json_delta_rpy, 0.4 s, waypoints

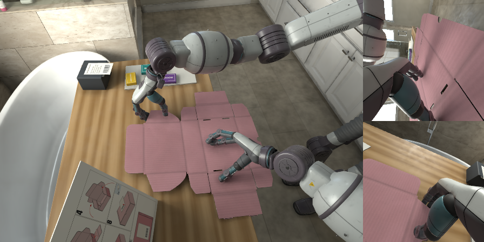R 940 -144 40, -28 17 -94, 94 -17 -31, 60, tips 22 17 153, 30 97 155, 6 98 155. L 737 74 24, 76 1 -65, -4 100 -3, 117, tips 21 10 153, 30 -127 154, 6 -127 155. Base. Camera 898 404 723, -7 -59 -81, -99 14 -2

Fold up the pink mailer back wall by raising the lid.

{"right": {"position": {"x": -12.0, "y": -1.0, "z": -2.5}, "rotation": {"roll": 0.0, "pitch": 0.0, "yaw": -1.0}, "grip": 0.51, "thumb": {"thumb_x": -0.2, "thumb_y": -0.3, "thumb_z": 0.1}, "index": {"index_x": 0.0, "index_y": 1.1, "index_z": -1.1}, "middle": {"middle_x": 0.0, "middle_y": -0.1, "middle_z": 0.0}}, "left": {"position": {"x": -4.8, "y": 0.4, "z": -18.5}, "rotation": {"roll": 0.0, "pitch": 0.2, "yaw": 0.0}, "grip": 1.00, "thumb": {"thumb_x": 0.3, "thumb_y": 4.4, "thumb_z": -1.0}, "index": {"index_x": -0.2, "index_y": -3.0, "index_z": -1.0}, "middle": {"middle_x": 0.0, "middle_y": -2.9, "middle_z": 0.0}}}
